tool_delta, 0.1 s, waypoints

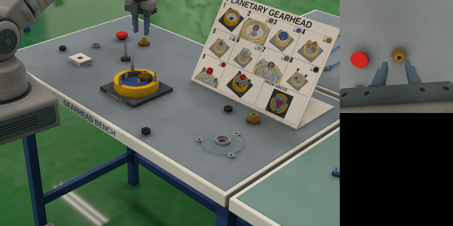R -100 784 1950, 0 100 1, 85 0 -52, 36. Base. Camera 843, 0 50 86, 100 -1 0

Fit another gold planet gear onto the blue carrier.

R505507519500500501500 B500500500
